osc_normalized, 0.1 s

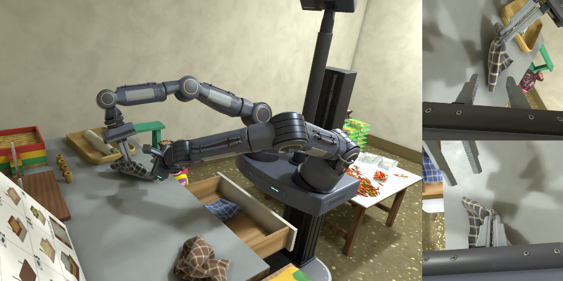R 630 -283 880, -16 38 -91, 98 1 -17, 3. L 580 -187 868, 9 -80 -59, -62 -51 59, 47. Base. Camera 997 675 1390, -57 -72 -39, -80 59 7

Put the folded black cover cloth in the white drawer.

[0.000, 0.000, 0.000, 0.000, 0.000, 0.000, 0.97, 0.015, -0.057, -0.021, -0.001, -0.034, -0.005, 0.15, 0.000, 0.000, 0.000]
